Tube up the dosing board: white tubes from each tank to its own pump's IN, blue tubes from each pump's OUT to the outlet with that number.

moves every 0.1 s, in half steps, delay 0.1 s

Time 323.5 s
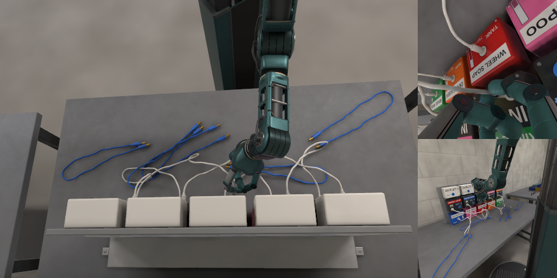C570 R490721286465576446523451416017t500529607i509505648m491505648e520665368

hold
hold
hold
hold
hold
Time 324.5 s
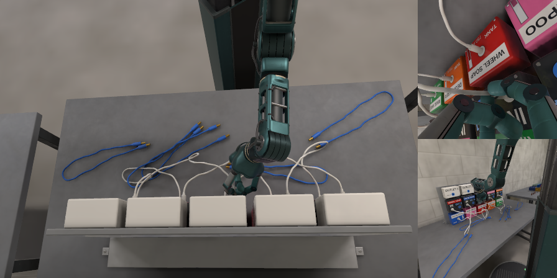C570 R490722284465577447522452415016t500529607i508505647m491505647e520664365

R501496452
R501496450
R501494454494498501500t500500499
R501494454
hold
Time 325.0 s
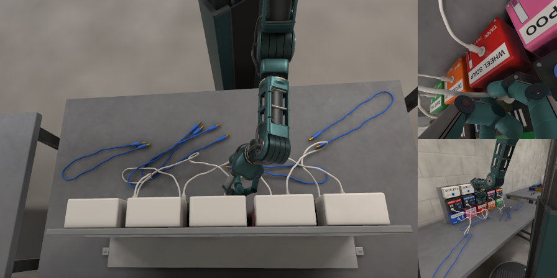C570 R489722284464577448522453415016t500529606i508505645m492505645e520663363

R502494456
R503494468
R502494480
R503494492
R504494502
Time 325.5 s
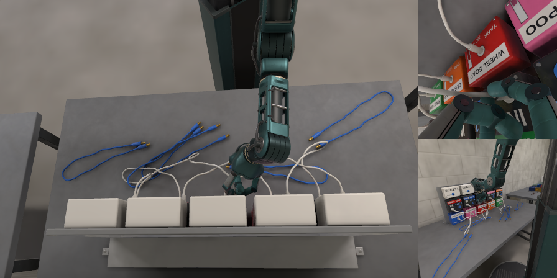C570 R489722284465577447523452415016t500529606i508505645m492505645e520664364

R503494506
R503496508i479488483
Rm521488483
hold
Rt500500501
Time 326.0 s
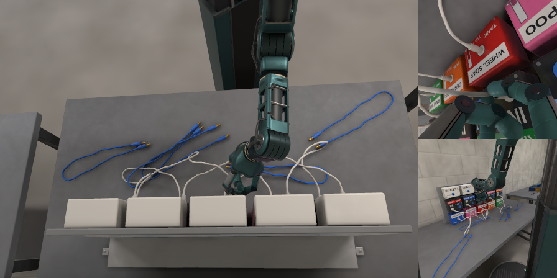C570 R489722284465576445523450416016t500529606i509505646m491505646e520665367

hold
Ri498499503m502499503
Ri512507507m488507507
hold
hold
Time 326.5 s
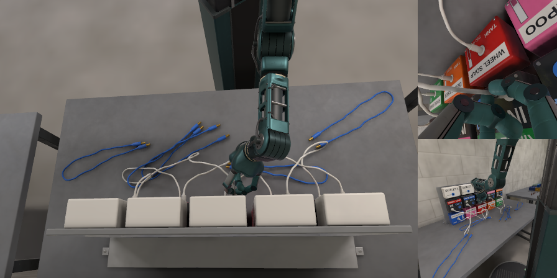C570 R490721285465576445523450416024t500529607i514508651m486508651e520665367

hold
hold
Rt500500499
hold
hold
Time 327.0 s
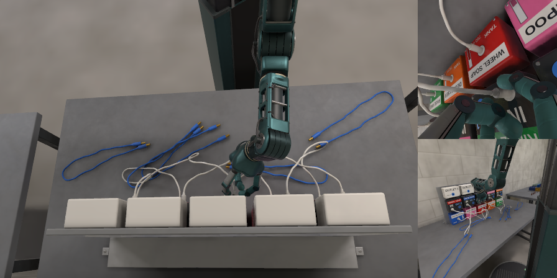C570 R490721285465576445523451416034t500529606i520512653m480512653e520665367

hold
hold
R505488512
R515474525
R532460539496504500500
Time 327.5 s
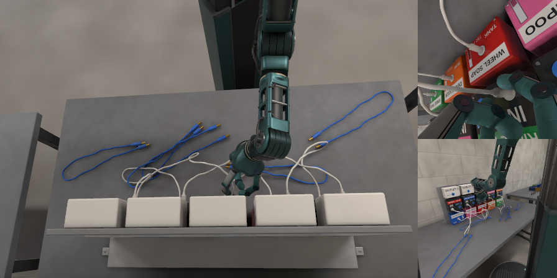C570 R490720287465576446523451416034t500529606i520512653m480512653e521666370

R549456549490512497500
R574460559481520494500
R595468563473526491500
R600480560473530487500
R600488554476532482500
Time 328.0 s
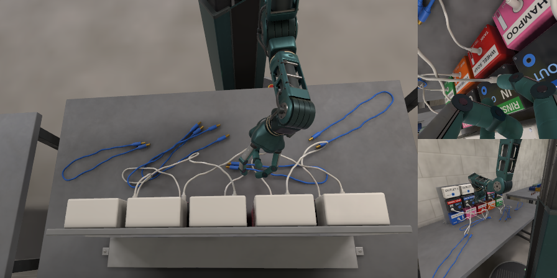C570 R505710299460570441511440421034t500529606i520512653m480512653e524669383

R595498549480532480500
R595504545482530480500
R592510541486532479500
R594512541490534477500
R594518539494536477500
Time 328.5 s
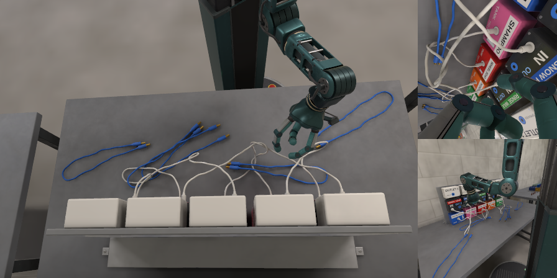C570 R532710313453567442476427436034t500529606i520512653m480512653e525670393

R594522539498538476500
R594530537500542478500
R594536537502546478500
R592546537504550480500
R590556537506550481500
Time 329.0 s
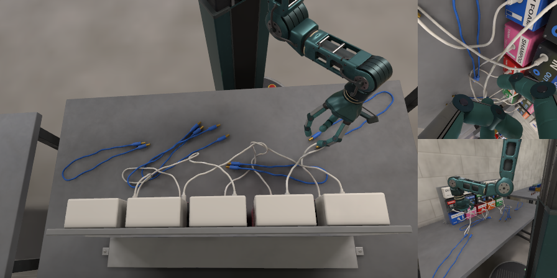C570 R554716322449574457445433451034t500529606i520512653m480512653e530670388

R575564531507544485500
R556566523507536489500
R534562515505524491500
R517556506504512496500
R504546502
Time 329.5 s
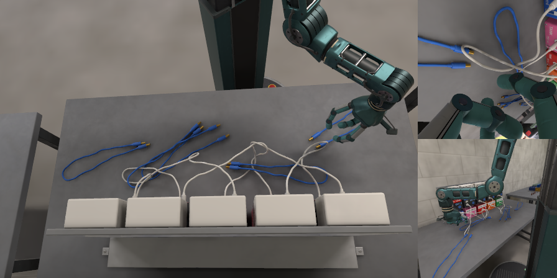C570 R571732330445581480424442471034t500529606i520512653m480512653e540667381

R500536500500500498500
R498520500
hold
hold
hold
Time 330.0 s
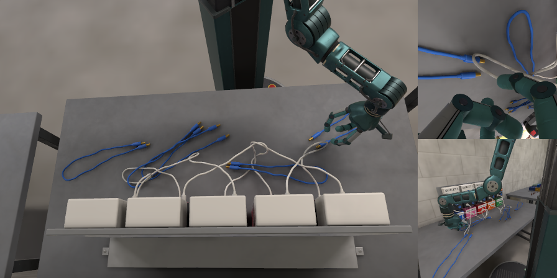C570 R571740331446582481423443472034t500529606i520512653m480512653e541667380

R513520507498488502500
R525540514496476504500
R532550517497470506500
R532550517496470504500
R530550517496470504500
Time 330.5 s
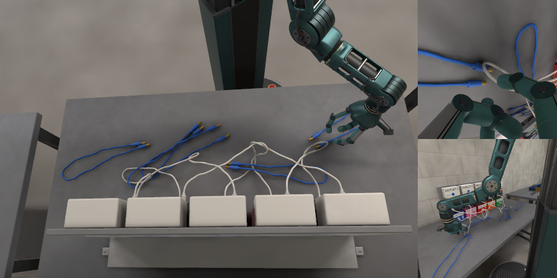C570 R575746333447580472429440463034t500529606i520512653m480512653e545666380

R528548515498472504500
R517542510500482502500
R506534503500494500500
R500526500
R500518502
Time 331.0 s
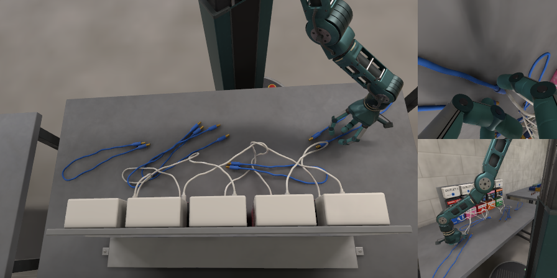C570 R581758335450577461439437452034t500529606i520512653m480512653e555661376

R490510521500508500500
R480502542500516500500
R473500553500520500500
R475500553500520500500
R477500551500518500500
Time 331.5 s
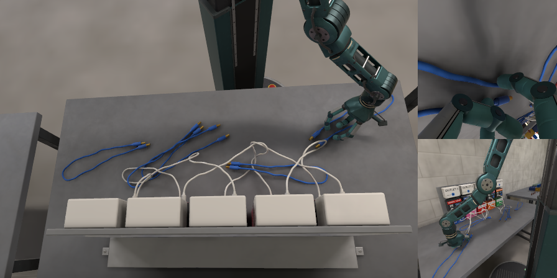C570 R577760342447577466435437458034t500529606i521512653m480512653e551664381

R477500551500518500500
R475500551500520500500
R477496549500520500500
R485478530
R491460511
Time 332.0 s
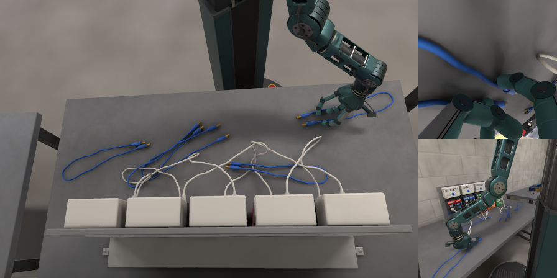C570 R571759357442578476428437471034t500529606i521512653m480512653e540668389

R481454488
R463458472
R452460465
R454462466
R472476479
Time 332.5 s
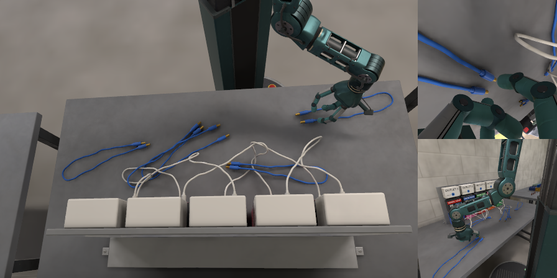C570 R563748352442578476428437471034t500529606i521512653m480512653e530670393

hold
R500500498
hold
R502500500500502500500
R500504502500514500500
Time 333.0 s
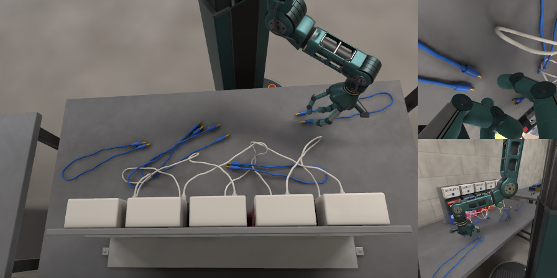C570 R561746350442578476428437471034t500529606i521512653m480512653e529670393

R500512504500526500500
R500524504500534500500
R502534504500536500500
R502538502500528500500
R502538500500516500500
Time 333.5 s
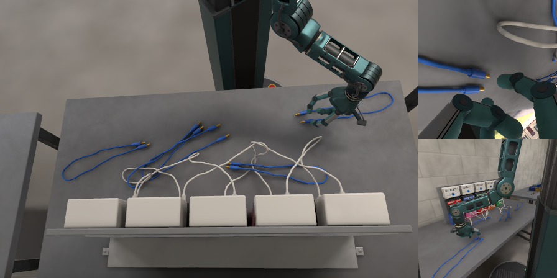C570 R561752351437577491423437490034t500529606i521512653m480512653e535669388

R500534500
R500528500
R498522500
R500516500
hold
